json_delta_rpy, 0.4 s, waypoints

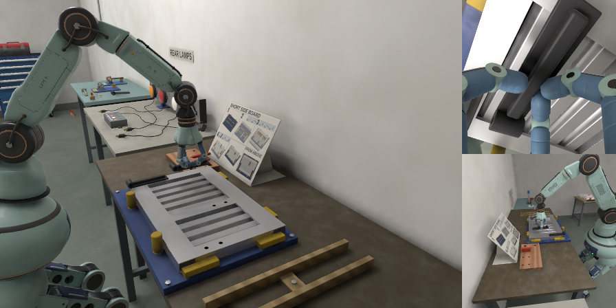R 402 -239 876, 0 1 -100, -24 -97 -1, 10, tips 0 -19 133, 8 6 131, -7 6 132. Base. Camera -241 -1129 1347, 64 68 -37, 72 -69 -1

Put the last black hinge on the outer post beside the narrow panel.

{"arm": {"position": {"x": -65.7, "y": -97.2, "z": -2.8}, "rotation": {"roll": -0.2, "pitch": 0.4, "yaw": 0.2}, "grip": 0.00, "thumb": {"thumb_x": 0.0, "thumb_y": 10.1, "thumb_z": -5.0}, "index": {"index_x": -7.0, "index_y": -4.9, "index_z": -6.0}, "middle": {"middle_x": 6.0, "middle_y": -5.9, "middle_z": -6.0}}, "base": {"forward": 0.1, "left": -0.1, "turn_left": 0.0}}
